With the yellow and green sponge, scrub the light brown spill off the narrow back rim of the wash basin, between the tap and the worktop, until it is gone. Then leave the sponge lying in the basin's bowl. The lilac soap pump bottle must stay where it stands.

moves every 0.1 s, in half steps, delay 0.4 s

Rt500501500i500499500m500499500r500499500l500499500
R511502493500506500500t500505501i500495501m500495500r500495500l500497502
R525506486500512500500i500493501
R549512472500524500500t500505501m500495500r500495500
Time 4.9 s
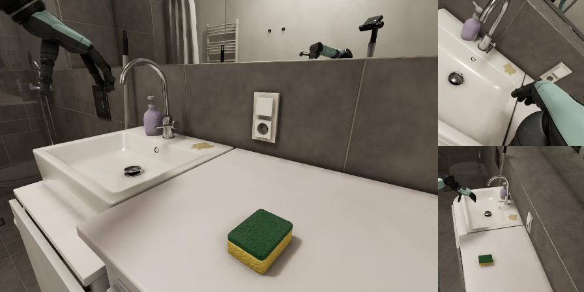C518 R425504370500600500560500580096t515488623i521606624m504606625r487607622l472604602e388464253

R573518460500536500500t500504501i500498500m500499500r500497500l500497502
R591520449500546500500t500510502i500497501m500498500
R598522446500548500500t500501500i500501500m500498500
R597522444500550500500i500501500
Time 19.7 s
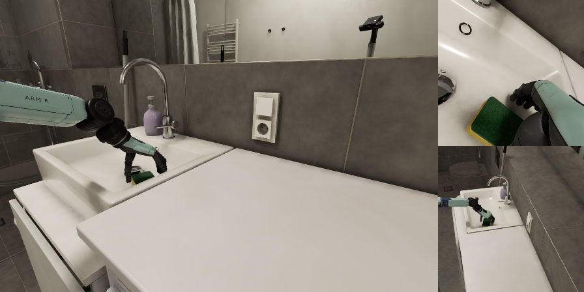C518 R441572407500600500579500561086t515496625i521597625m504597625r487598622l472598606e383493305

R481406455
R485430464
R490460478
hold
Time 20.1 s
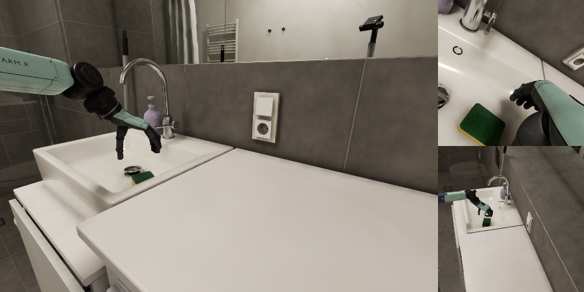C518 R439551403500600500579500562086t515496625i521597625m504597625r487598622l472598606e385484296

hold
hold
hold
hold
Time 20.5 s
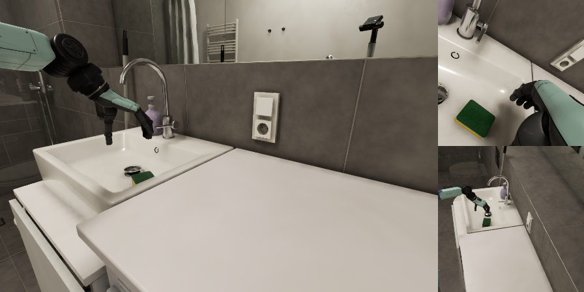C518 R437539397500600500579500562086t515496625i521597625m504597625r487598622l472598606e384478288

hold
hold
hold
hold
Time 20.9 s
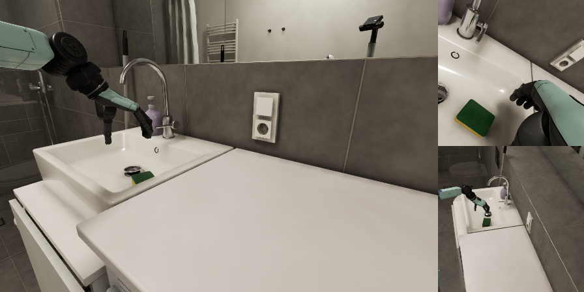C518 R436539397500600500579500562086t515496625i521597625m504597625r487598622l472598606e384478287

hold
hold
hold
hold
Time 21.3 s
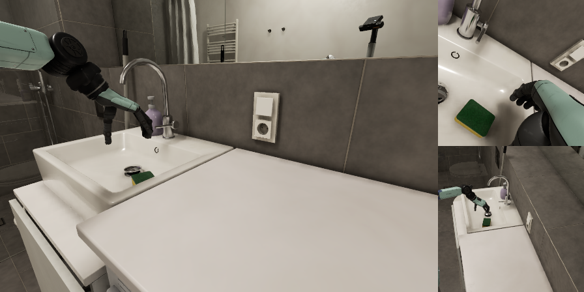C518 R436539397500600500579500562086t515496625i521597625m504597625r487598622l472598606e384478287

hold
hold
hold
hold
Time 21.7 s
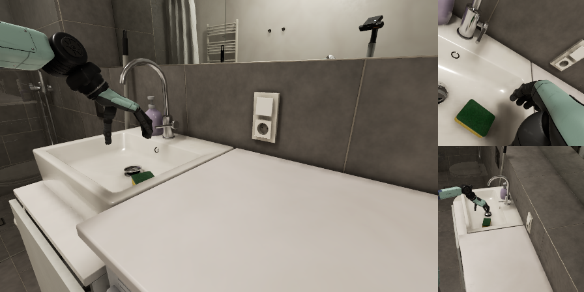C518 R436539397500600500579500562086t515496625i521597625m504597625r487598622l472598606e384478287

hold
hold
hold
hold
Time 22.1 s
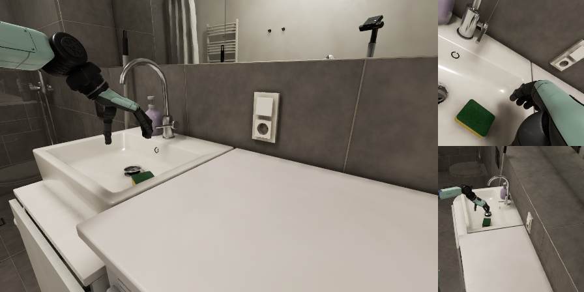C518 R436539397500600500579500562086t515496625i521597625m504597625r487598622l472598606e384478287

done
